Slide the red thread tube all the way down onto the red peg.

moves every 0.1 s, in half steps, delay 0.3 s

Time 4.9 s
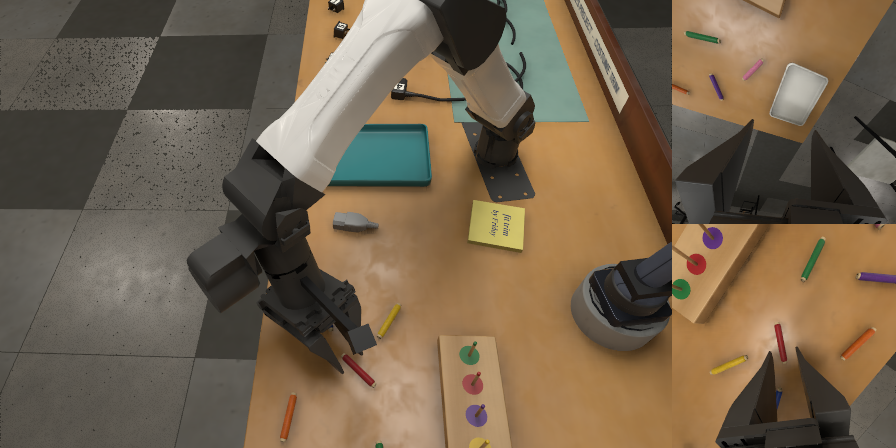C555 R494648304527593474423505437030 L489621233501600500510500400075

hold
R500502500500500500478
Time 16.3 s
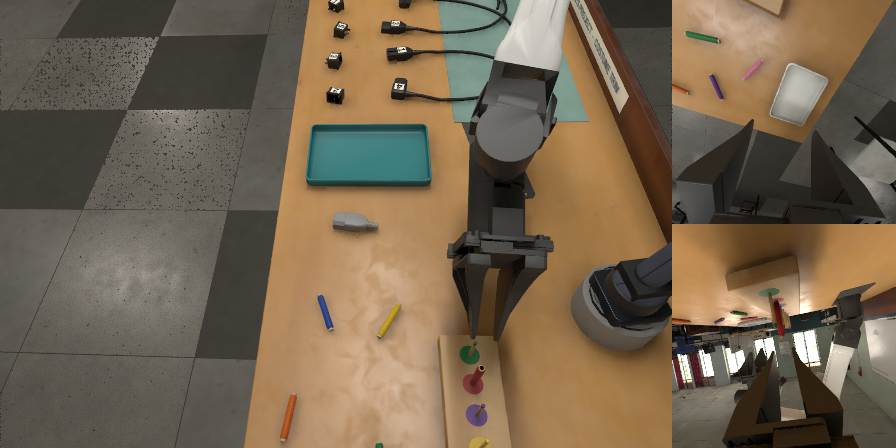C555 R531627304489543411598491483021 L489621233501600500510500400075

hold
hold
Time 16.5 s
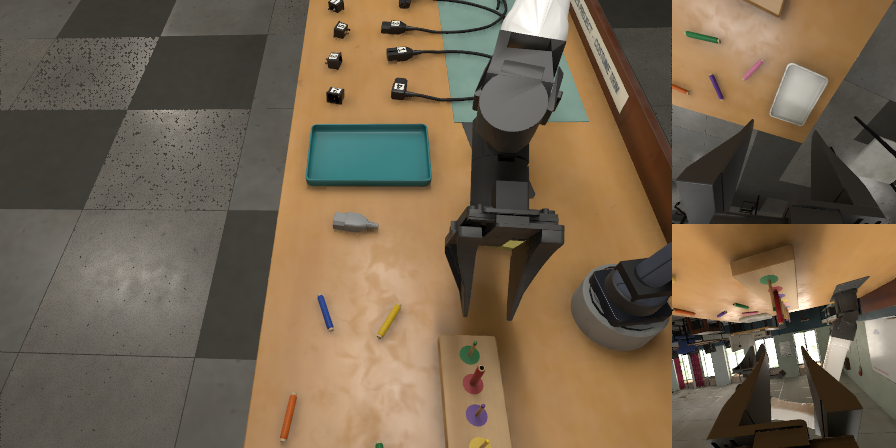C555 R531623307489544411598491483062 L489621233501600500510500400075

hold
hold
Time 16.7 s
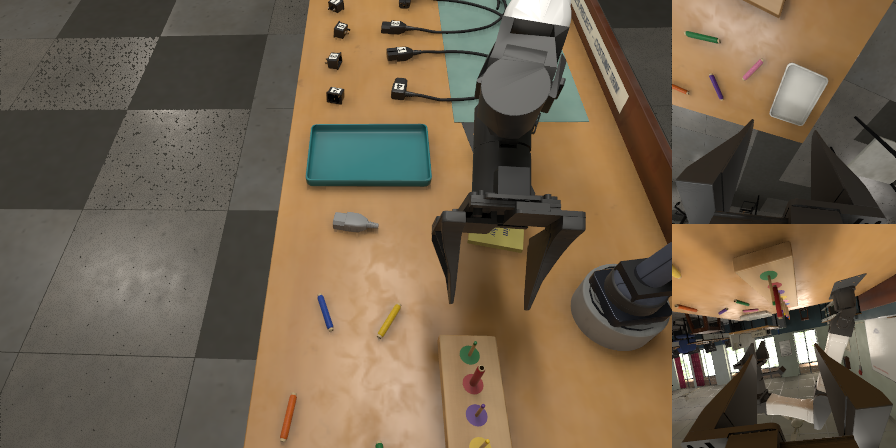C555 R532621308488543411598491483075 L489621233501600500510500400075

hold
hold
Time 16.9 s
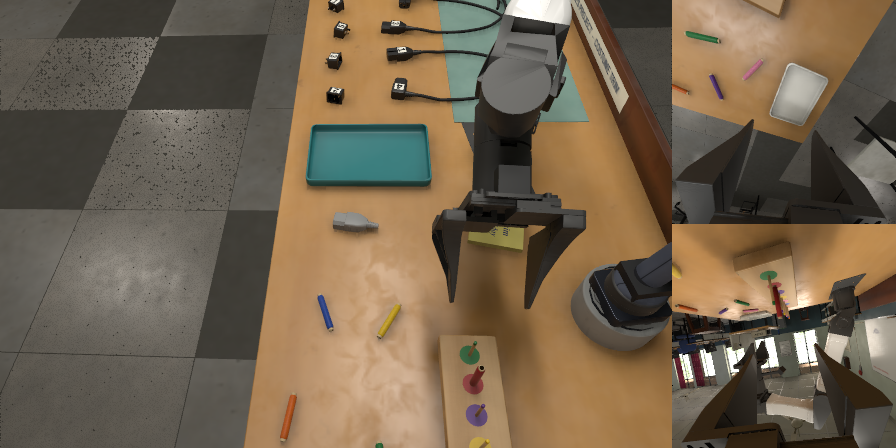C555 R532621308488543411598491483075 L489621233501600500510500400075

hold
hold
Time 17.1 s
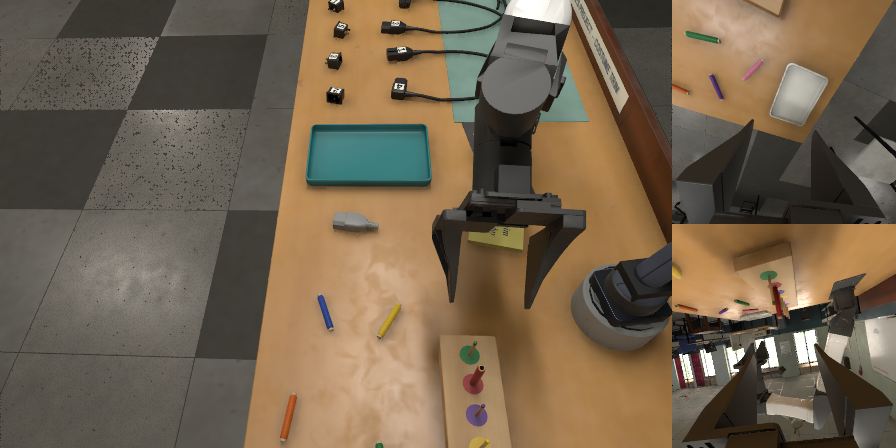C555 R532621308488543411598491483075 L489621233501600500510500400075

hold
hold
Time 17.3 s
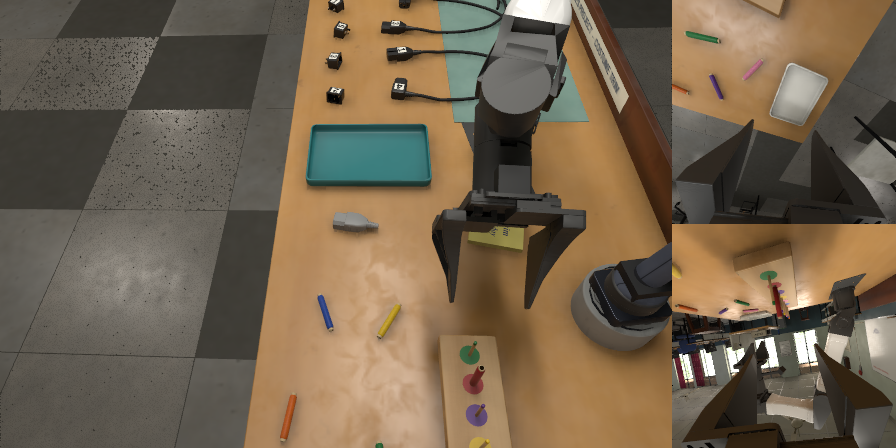C555 R532621308488543411598491483075 L489621233501600500510500400075

hold
hold
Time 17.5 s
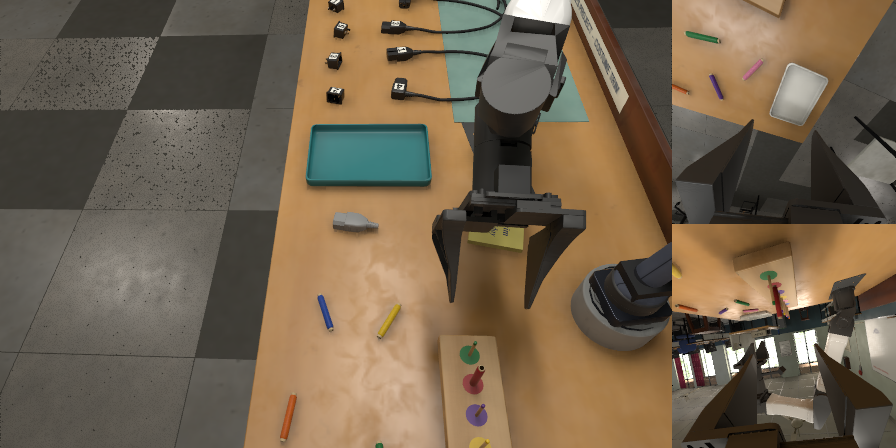C555 R532621308488543411598491483075 L489621233501600500510500400075

done
